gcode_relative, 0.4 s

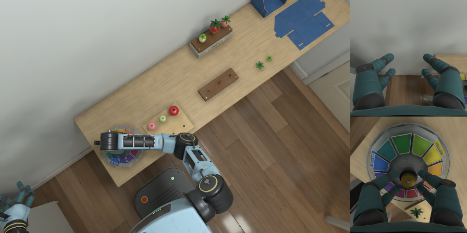R 434 -37 68, 0 -1 -100, 78 -62 1, 39, tips 18 -28 131, 19 27 131, -19 27 131, -19 -27 131. L 470 329 323, 82 0 -58, 0 -100 0, 58, tips 19 37 131, 19 -37 131, -19 -37 131, -19 37 131. Base. Camera 226 -184 1213, 15 -12 -98, -59 -81 1

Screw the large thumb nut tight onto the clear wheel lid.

T1 G91 G1 X0.5 Y1.2 Z0.1 A0.2 B0.4 C23.5 S38.6
T2 G91 G1 X0.0 Y0.0 Z0.0 A0.0 B0.0 C0.0 S58.1
